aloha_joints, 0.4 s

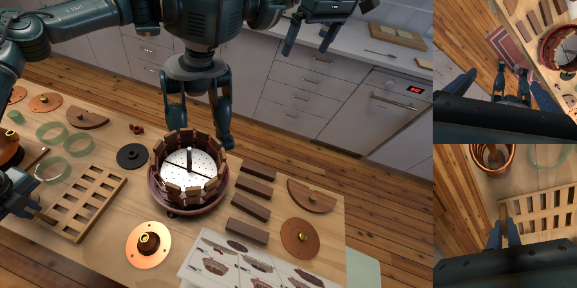R joints 93 59 -116 47 -73 74 -64, 497 -583 110, -1 -1 -100, -75 66 0, 11. L joints 134 40 -104 104 -54 97 -117, 386 158 406, 0 0 -100, 0 -100 0, 110. Torso joints 421. Base. Camera 784 -262 653, -53 28 -80, 33 94 11
[2.332, 0.697, -1.806, 1.818, -0.950, 1.694, -2.050, 1.00, 1.617, 1.036, -2.025, 0.816, -1.270, 1.294, -1.117, 0.10, 0.421, 0.000, 0.000, 0.000]

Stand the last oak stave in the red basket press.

[2.335, 0.697, -1.804, 1.814, -0.947, 1.699, -2.052, 1.00, 1.689, 1.044, -2.080, 0.844, -1.256, 1.316, -1.105, 0.00, 0.418, 0.000, 0.000, 0.000]
